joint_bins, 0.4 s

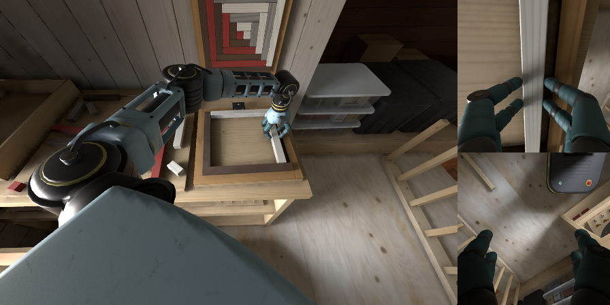R joints 117 98 -98 135 101 -106 -51, 310 -352 209, 0 0 -100, 0 100 0, 112, tips 19 -66 131, 19 66 131, -19 66 131, -19 -66 131. L joints 82 30 -94 68 -92 75 -11, 588 172 42, 6 -7 -100, 65 -75 9, 30, tips 18 23 130, 19 -24 130, -19 -24 131, -19 22 131. Torso joints 602. Base. Head 38 55. Camera 110 43 552, 45 35 -82, 61 -79 0

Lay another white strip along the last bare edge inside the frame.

128 128 128 128 128 128 128 255 128 128 128 128 128 128 128 128 128 128 128 128 127 117 130 114 129 126 125 71 128 128 128 128 128 128 128 128 128 128 129 128 128 128 128 128 128 128
